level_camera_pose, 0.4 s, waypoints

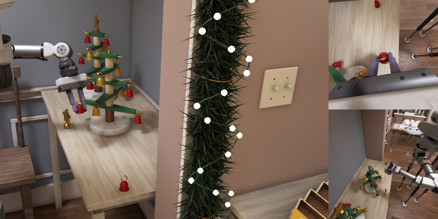R -299 622 1375, 32 86 -39, -79 1 -61, 28. Base. Camera 800, 2 41 91, 100 -4 0
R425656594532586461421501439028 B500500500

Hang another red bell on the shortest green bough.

R420636624542586472445501417000
